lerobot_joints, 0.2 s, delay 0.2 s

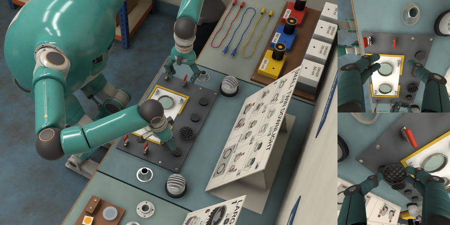R joints 106 86 -57 108 -77 81 81, 538 -236 48, 12 25 -96, -84 54 3, 48, tips 0 -32 146, 12 33 147, -12 33 147. L joints 149 49 -95 100 -64 81 79, 476 14 90, 0 0 -100, 100 1 0, 60, tips 0 39 146, 12 -38 147, -12 -38 147. Torso joints 268. Base. Camera 878 -997 1347, -24 54 -81, 90 43 2
{"right_j1.pos": 105.6, "right_j2.pos": 85.9, "right_j3.pos": -57.4, "right_j4.pos": 107.9, "right_j5.pos": -77.3, "right_j6.pos": 80.9, "right_j7.pos": 81.4, "right_grip.pos": 38, "right_thumb_x.pos": 0.0, "right_thumb_y.pos": -32.3, "right_thumb_z.pos": 145.5, "right_index_x.pos": 11.5, "right_index_y.pos": 33.1, "right_index_z.pos": 146.6, "right_middle_x.pos": -11.5, "right_middle_y.pos": 33.0, "right_middle_z.pos": 146.9, "left_j1.pos": 149.2, "left_j2.pos": 49.3, "left_j3.pos": -94.5, "left_j4.pos": 100.5, "left_j5.pos": -63.8, "left_j6.pos": 81.0, "left_j7.pos": 78.6, "left_grip.pos": 48, "left_thumb_x.pos": 0.0, "left_thumb_y.pos": 39.3, "left_thumb_z.pos": 145.8, "left_index_x.pos": 11.5, "left_index_y.pos": -37.9, "left_index_z.pos": 146.8, "left_middle_x.pos": -11.5, "left_middle_y.pos": -37.6, "left_middle_z.pos": 146.7, "t1.pos": 267.7, "forward.pos": 0.0, "left.pos": 0.0, "turn_left.pos": 0.0}

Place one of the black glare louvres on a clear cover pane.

{"right_j1.pos": 113.4, "right_j2.pos": 77.8, "right_j3.pos": -60.3, "right_j4.pos": 119.1, "right_j5.pos": -79.0, "right_j6.pos": 93.6, "right_j7.pos": 111.3, "right_grip.pos": 26, "right_thumb_x.pos": 0.0, "right_thumb_y.pos": -27.4, "right_thumb_z.pos": 144.7, "right_index_x.pos": 11.5, "right_index_y.pos": 29.4, "right_index_z.pos": 145.8, "right_middle_x.pos": -11.5, "right_middle_y.pos": 28.6, "right_middle_z.pos": 146.7, "left_j1.pos": 146.6, "left_j2.pos": 61.8, "left_j3.pos": -97.7, "left_j4.pos": 102.5, "left_j5.pos": -66.6, "left_j6.pos": 81.9, "left_j7.pos": 67.6, "left_grip.pos": 48, "left_thumb_x.pos": 0.0, "left_thumb_y.pos": 38.8, "left_thumb_z.pos": 145.9, "left_index_x.pos": 11.5, "left_index_y.pos": -38.3, "left_index_z.pos": 146.8, "left_middle_x.pos": -11.5, "left_middle_y.pos": -37.5, "left_middle_z.pos": 146.7, "t1.pos": 266.2, "forward.pos": -0.2, "left.pos": 0.1, "turn_left.pos": 0.0}
